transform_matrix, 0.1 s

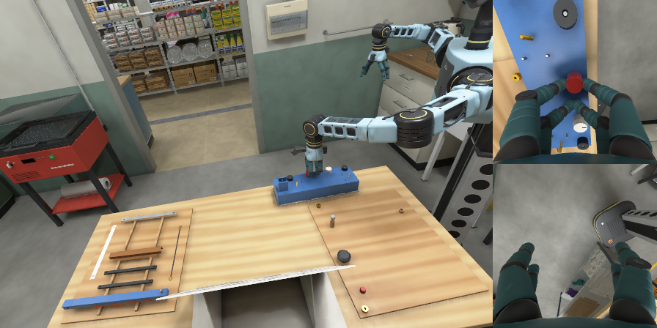R 362 -340 239, 0 0 -100, -87 50 0, 112, tips 19 -66 131, 19 66 131, -19 66 131, -19 -66 131. L 532 371 85, 1 0 -100, 40 -91 0, 16, tips 19 16 130, 19 -17 130, -19 -6 130, -19 3 130. Base. Camera 361 1186 770, 41 -69 -60, -90 -41 -14
right matrix: -0.499 -0.866 -0.004 0.362 -0.867 0.499 0.001 -0.340 0.001 0.004 -1.000 0.239; gripper: 0.112; thumb: 0.019 -0.066 0.131; index: 0.019 0.066 0.131; middle: -0.019 0.066 0.131; ring: -0.019 -0.066 0.131
left matrix: 0.915 0.404 0.007 0.532 0.404 -0.915 -0.001 0.371 0.006 0.004 -1.000 0.085; gripper: 0.016; thumb: 0.019 0.016 0.130; index: 0.019 -0.017 0.130; middle: -0.019 -0.006 0.130; ring: -0.019 0.003 0.130
base: 0.000 0.000 0.000

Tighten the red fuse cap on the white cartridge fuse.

right matrix: -0.499 -0.866 -0.004 0.362 -0.866 0.499 0.001 -0.340 0.001 0.004 -1.000 0.239
left matrix: 0.971 0.238 0.006 0.531 0.238 -0.971 -0.002 0.375 0.005 0.003 -1.000 0.085; gripper: 0.001; thumb: 0.019 -0.010 0.116; index: 0.019 0.022 0.104; middle: -0.019 0.031 0.100; ring: -0.019 -0.034 0.099
